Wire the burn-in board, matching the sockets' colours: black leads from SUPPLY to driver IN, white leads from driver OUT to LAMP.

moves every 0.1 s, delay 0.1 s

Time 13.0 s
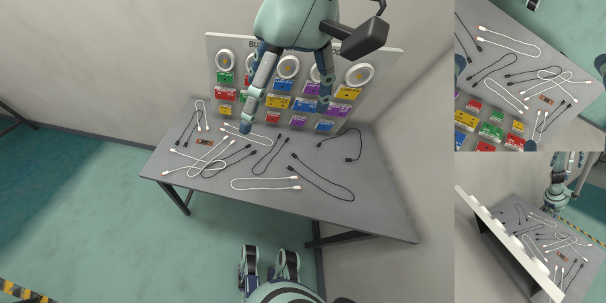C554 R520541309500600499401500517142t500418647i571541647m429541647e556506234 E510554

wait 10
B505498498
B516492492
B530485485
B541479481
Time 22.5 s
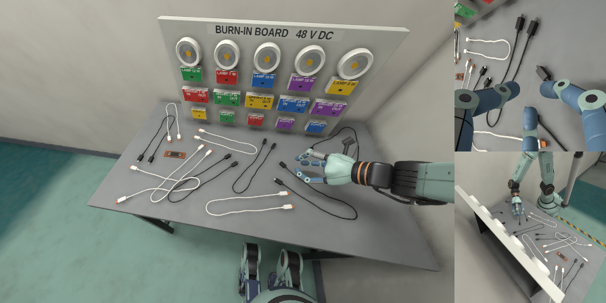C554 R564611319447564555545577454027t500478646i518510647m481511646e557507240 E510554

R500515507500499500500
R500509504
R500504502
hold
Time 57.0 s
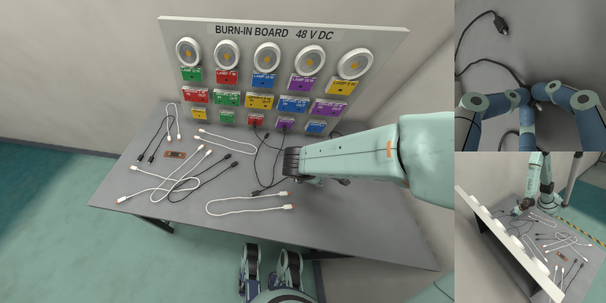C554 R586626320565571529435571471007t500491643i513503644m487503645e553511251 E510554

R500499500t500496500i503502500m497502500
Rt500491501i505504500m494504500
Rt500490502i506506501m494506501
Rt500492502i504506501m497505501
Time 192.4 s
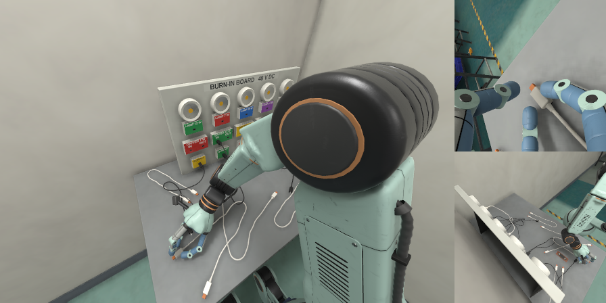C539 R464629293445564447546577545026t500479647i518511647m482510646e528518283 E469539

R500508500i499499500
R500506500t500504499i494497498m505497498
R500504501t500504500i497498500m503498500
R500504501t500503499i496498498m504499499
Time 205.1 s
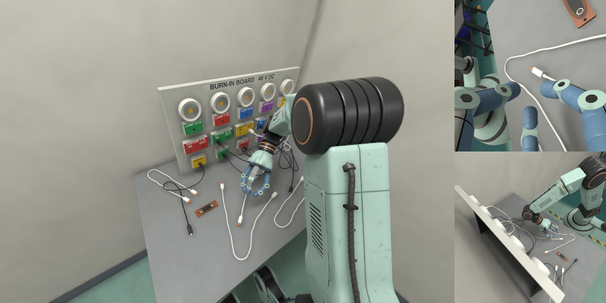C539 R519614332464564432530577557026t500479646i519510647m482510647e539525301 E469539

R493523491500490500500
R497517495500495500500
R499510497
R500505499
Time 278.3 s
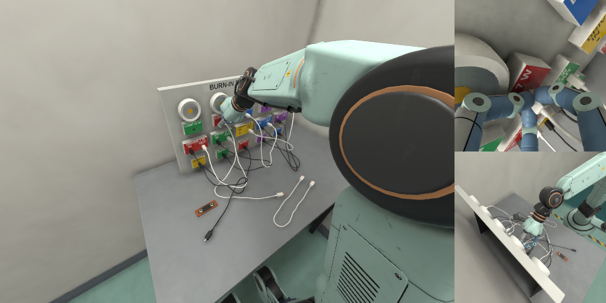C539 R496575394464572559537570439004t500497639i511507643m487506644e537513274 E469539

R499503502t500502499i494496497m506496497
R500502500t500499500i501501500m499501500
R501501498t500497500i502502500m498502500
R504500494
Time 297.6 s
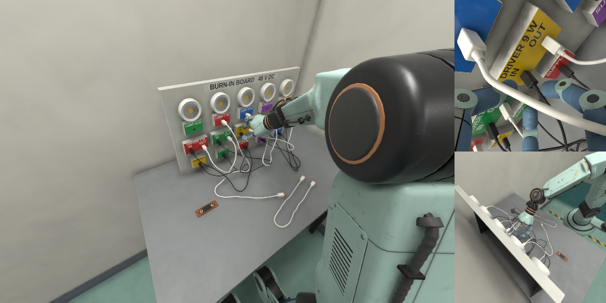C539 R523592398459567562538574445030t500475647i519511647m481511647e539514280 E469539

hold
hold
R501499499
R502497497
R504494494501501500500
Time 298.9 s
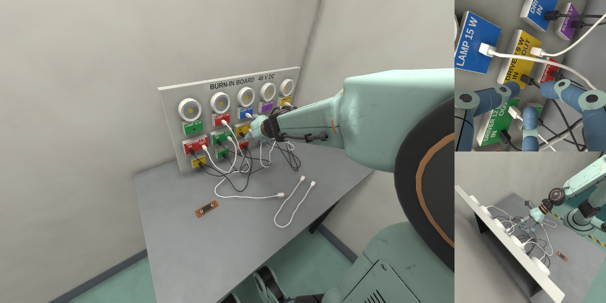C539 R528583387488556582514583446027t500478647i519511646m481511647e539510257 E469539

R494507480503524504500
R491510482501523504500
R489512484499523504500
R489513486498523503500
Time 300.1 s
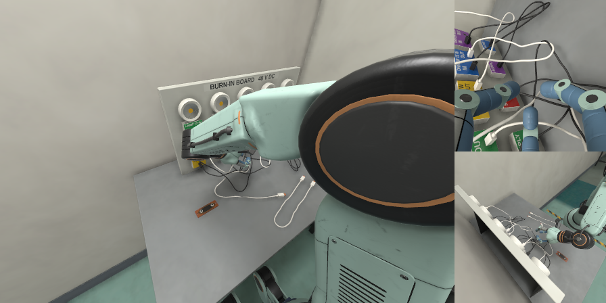C539 R517597364563558552452581467027t500478647i519511646m481511647e530515277 E469539

R489512487497523503500
R489512488498522503500
R491512488498520503500
R492511489497514503500
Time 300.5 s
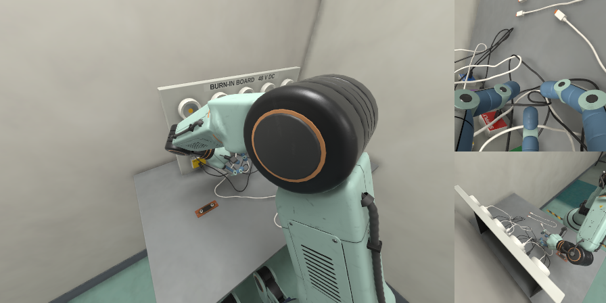C539 R512602357574562526440578483027t500478647i519511646m481511647e520521287 E469539

R494508491498508502500
R496505494
R497504497499500500500
R499502498
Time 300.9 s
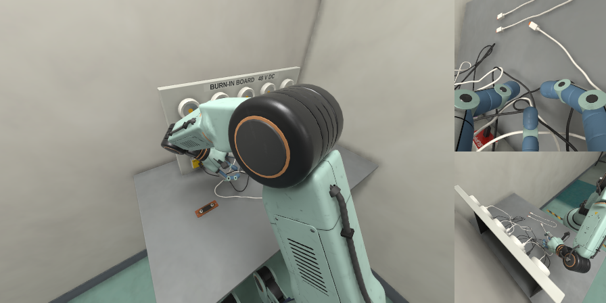C539 R510606353575564513436577490027t500478647i519511646m481511647e517524290 E469539

hold
hold
hold
B498498500
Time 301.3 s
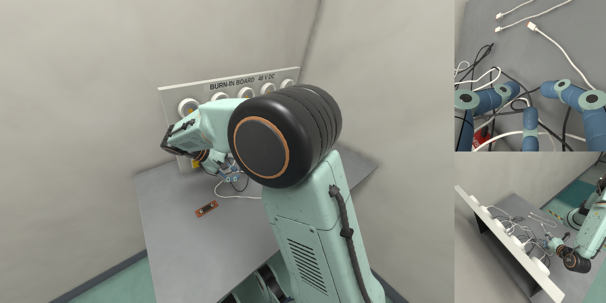C539 R509606352575564513436576489027t500478647i519511646m481511647e517524290 E469539

B492492500
B483484500
B475477500
B470472500
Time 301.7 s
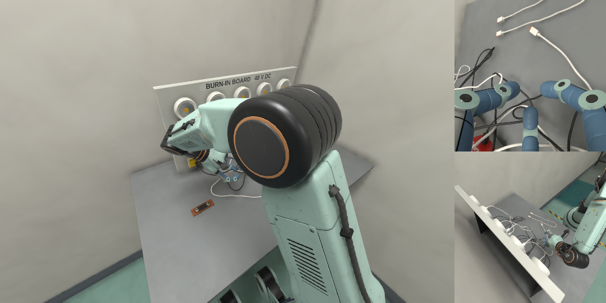C539 R510606352576564513437577489027t500478647i519511646m481511647e515524290 E469539

B467470500
B467470500
B471473500
B475477500
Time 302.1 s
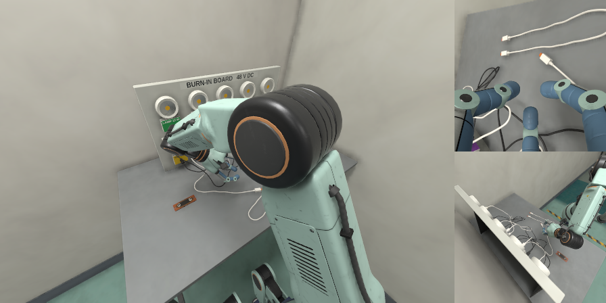C539 R509606352575565513436576489027t500478647i519511646m481511647e514524291 E469539

B483484500
B491491500
hold
hold
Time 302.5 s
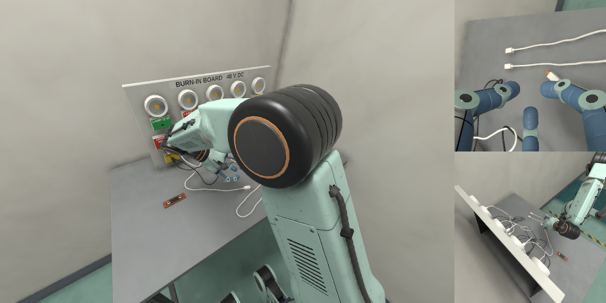C539 R509606352575565513436576489027t500478647i519511646m481511647e516524290 E469539

hold
hold
hold
R501504500
R502510500
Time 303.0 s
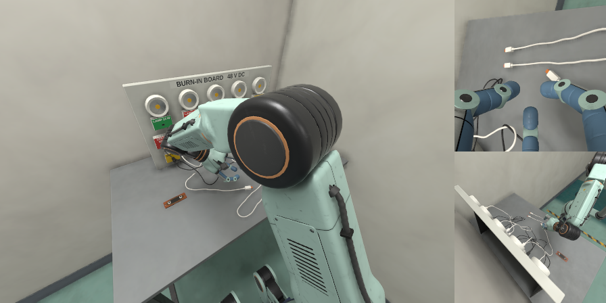C539 R509606352575564513436576489027t500478647i519511646m481511647e517524290 E469539

R503519500
R504527501
R505531502
R505530501
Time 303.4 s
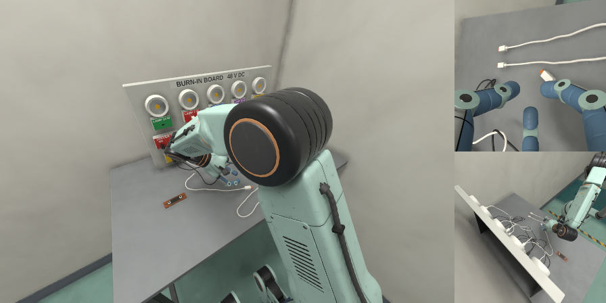C539 R511614352575564513437577489027t500478647i519511646m481511647e515526292 E469539

R504521501
R502513500
R501506500
hold
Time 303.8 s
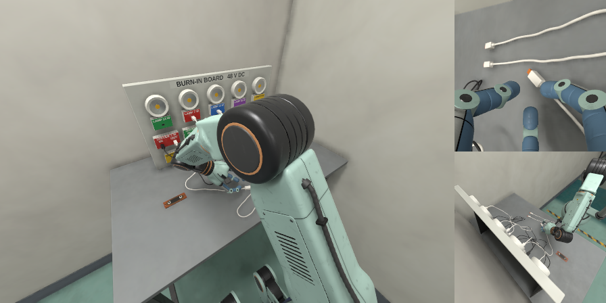C539 R512624352575564513437577489027t500478647i519511646m481511647e513529295 E469539

R500500500
hold
hold
R502501500
R506502501
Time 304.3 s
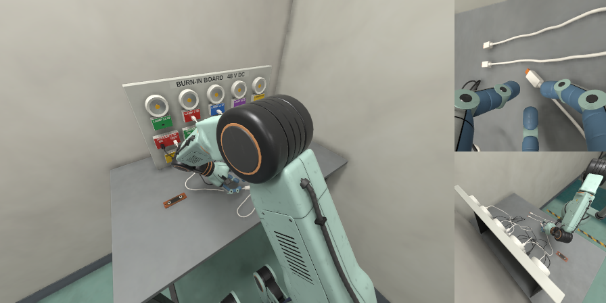C539 R513624352575564513436576489027t500478647i519511646m481511647e513529295 E469539

R511504501500501500500
R515506501
R517508502500501500500
R515509502500501500500
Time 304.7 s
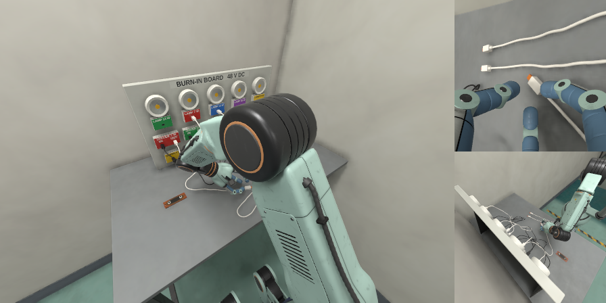C539 R517626353575564512436576490027t500478647i519511646m481511647e514529296 E469539

R510508501
R504507500
R501507500
R500507500t500501500i499500500m501499500
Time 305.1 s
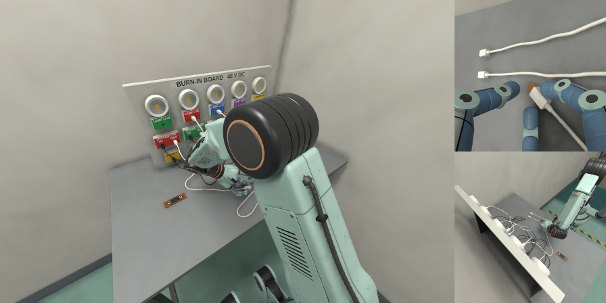C539 R521630353576565511436576490027t500478647i519511646m481511647e515529297 E469539

R500506500t500505498i495497498m506496497
R500505500t500504500i497498500m503498500
R500504500t500503499i497498499m504498499
R500503500t500506498i493497497m507496497
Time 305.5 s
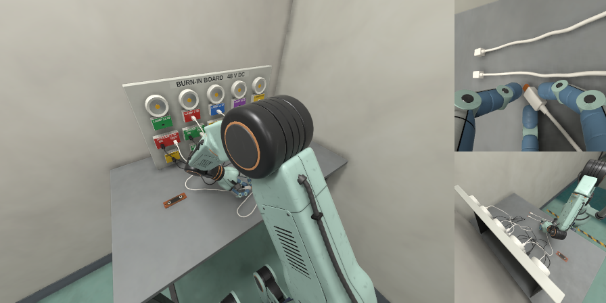C539 R522632353576564511436576490021t500481646i516509646m484509646e514530298 E469539

R500503500t500510496i488495494m512494494
R500503500t500509496i487495494m512495494
Rt500506497m512496494
R501501500
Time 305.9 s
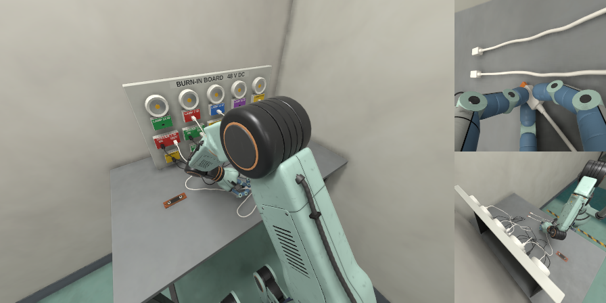C539 R521633353576564512436576490008t500490643i513504644m488504644e514531299 E469539

hold
hold
Ri488498495
R500497500t500502499
R500493500
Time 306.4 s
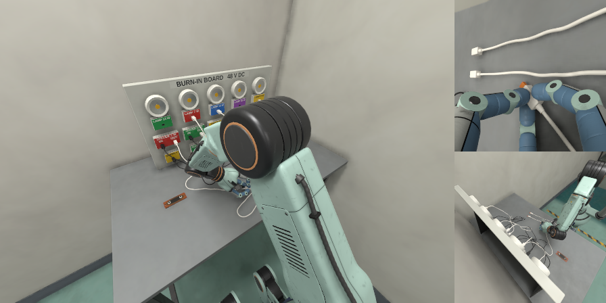C539 R522633353576565512436576490007t500491642i513503644m488503644e514531299 E469539

R500488500
R500487500
R500491500500501500500
hold
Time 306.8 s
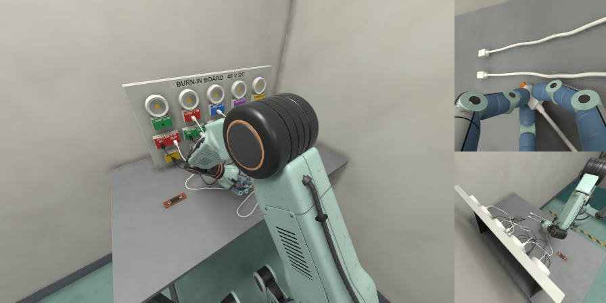C539 R521629353575565512436576490007t500491643i513503644m488503644e515529297 E469539

hold
hold
R500497500t500506497i483495491m517495491
R500492500t500507497i482495490m518495490
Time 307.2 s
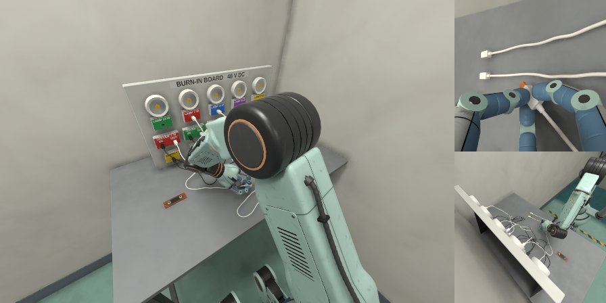C539 R522628353576564511436576491007t500491642i513503644m488503644e515529297 E469539

R498485501
R496478501500499500500i481495489m518495490
R491471501500496500500
R486468502500492500500m519495490
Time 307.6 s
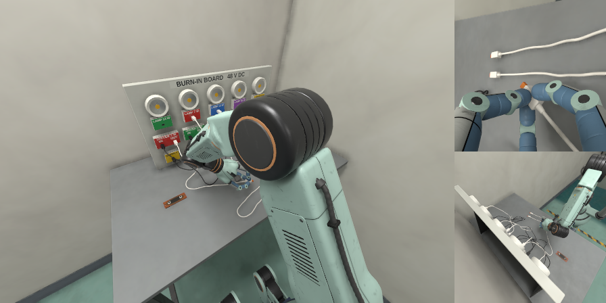C539 R521622354576565511436576490006t500493642i512503644m488503644e517526294 E469539

R480468502500486500500
R475470503500480500500
R472473504500476500500m519495489
R470476505500475500500t500505497
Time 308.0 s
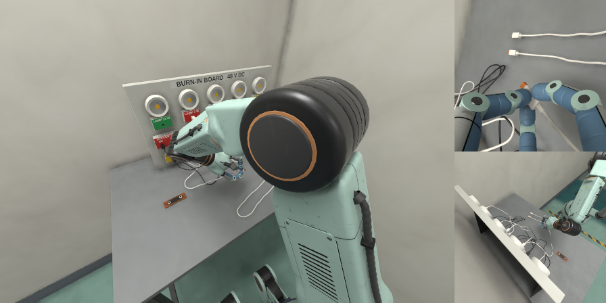C539 R512608355571565526439576477006t500493642i512503644m488503644e520521286 E469539

R469479505500475500500
R468479505500474501500
R468479505499474501500
R468479505499475500500
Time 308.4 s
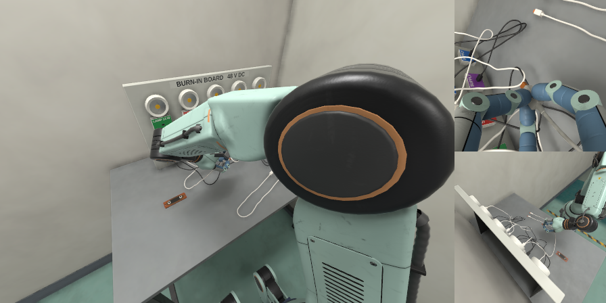C539 R496597358553566554454575453006t500493642i512503644m488503644e525517279 E469539

R468479506500475500500
R468479506500475501500i480495489
R470479506500475501500
R469479506500474500500i480496489
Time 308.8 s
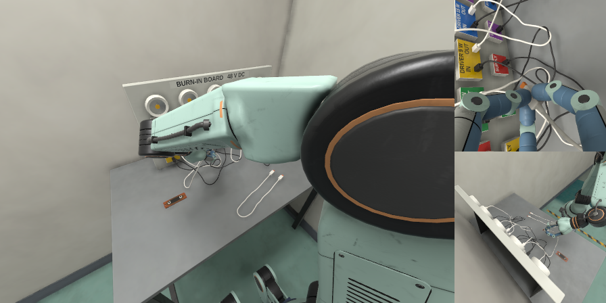C539 R481588361529567569474575439006t500493642i512503644m488503644e530514274 E469539

R469479506499474500500m520496489
R468479506499474500500
R469479507499474501500
R468480508499474501500
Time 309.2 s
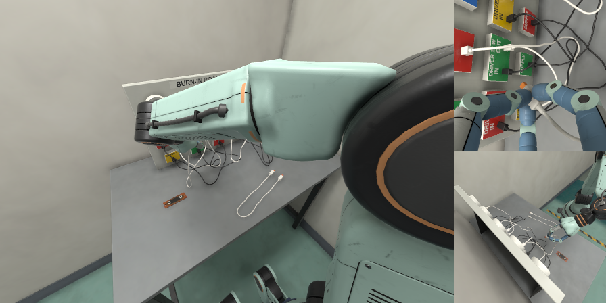C539 R466579364501568574500574432006t500493642i512503644m488503644e535513271 E469539

R468482510499474500500
R468486513499475500500
R468493518500475500500t500504498
R471499521500477500500
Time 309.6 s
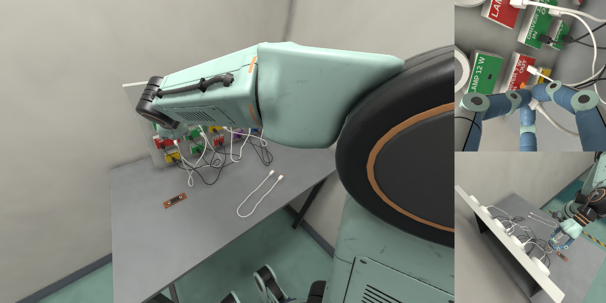C539 R453572368477569569523573435006t500493642i512503644m488504644e535513271 E469539

R478504522500483501500
R485507519500489501500
R491507513
R494505508
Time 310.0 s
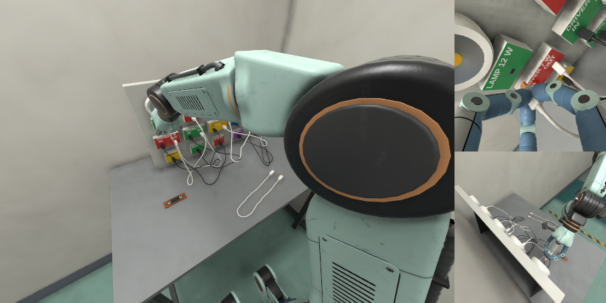C539 R442574377459569560539573444006t500492642i512503644m488503644e529515277 E469539

hold
R500501501i479496488
R501501500500499500500
hold
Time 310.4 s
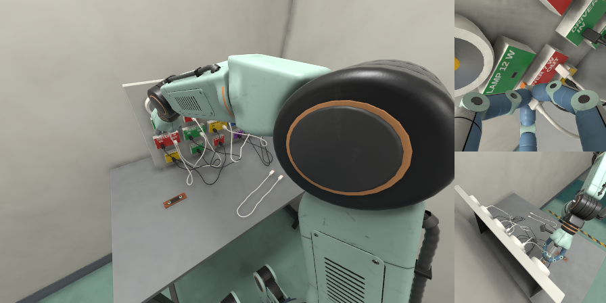C539 R441575378459569560539573444006t500493642i512503644m488503644e527516279 E469539

hold
R499500501501500501500
R498500502502500502500m521496488
R497501504504500503500
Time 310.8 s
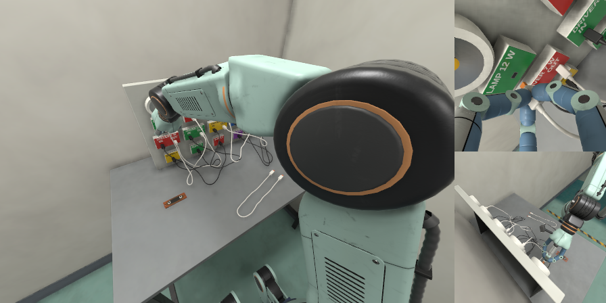C539 R440575378458568561539574445006t500493642i512503644m488503644e527516279 E469539

R496502506505500504500
R496502505504499503500
R497501503503499502500
R497500503t500503498
